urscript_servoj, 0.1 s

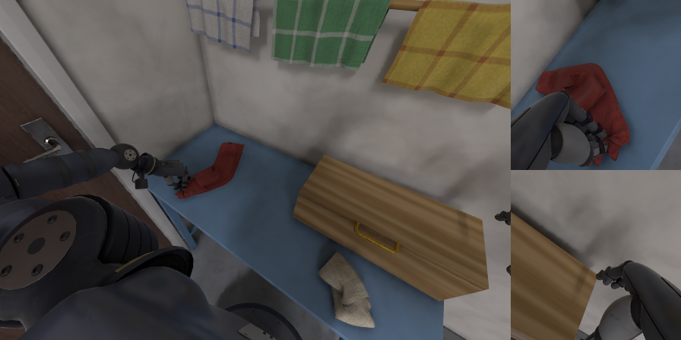R joints 69 64 -54 125 -119 87 -126, 499 -260 233, 0 0 -100, 100 0 0, 96, tips 15 -12 123, 21 106 124, 4 106 125, -13 107 122, -28 104 102. L joints 100 116 -126 108 106 -36 -48, 311 511 16, 0 0 -100, -91 42 0, 0, tips 15 -36 125, 21 -51 126, 4 -49 126, -13 -47 122, -28 -49 109. Torso joints 636. Base. Head 35 48. Camera 114 44 585, 55 38 -74, 57 -82 0
servoj([1.1960, 1.1125, -0.9464, 2.1767, -2.0819, 1.5269, -2.2037]) # right
rq_move(0) # right
set_thumb([0.015, -0.012, 0.123]) # right
set_index([0.021, 0.106, 0.124]) # right
set_middle([0.004, 0.106, 0.125]) # right
set_ring([-0.013, 0.107, 0.122]) # right
set_little([-0.028, 0.104, 0.102]) # right
servoj([1.7415, 2.0244, -2.1977, 1.8811, 1.8456, -0.6277, -0.8337]) # left
rq_move(255) # left
set_thumb([0.015, -0.036, 0.125]) # left
set_index([0.021, -0.051, 0.126]) # left
set_middle([0.004, -0.049, 0.126]) # left
set_ring([-0.013, -0.047, 0.122]) # left
set_little([-0.028, -0.049, 0.109]) # left
set_torso([0.636])
set_base([0.000, 0.000, 0.0000])
set_head([0.6115, 0.8372])

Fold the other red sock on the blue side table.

servoj([1.1980, 1.1092, -0.9469, 2.1759, -2.0824, 1.5301, -2.2029]) # right
servoj([1.7438, 2.0224, -2.2074, 1.8754, 1.8497, -0.6250, -0.8404]) # left
set_thumb([0.017, -0.061, 0.116]) # left
set_index([0.019, -0.036, 0.120]) # left
set_middle([0.005, -0.043, 0.123]) # left
set_base([0.000, 0.000, 0.0001])
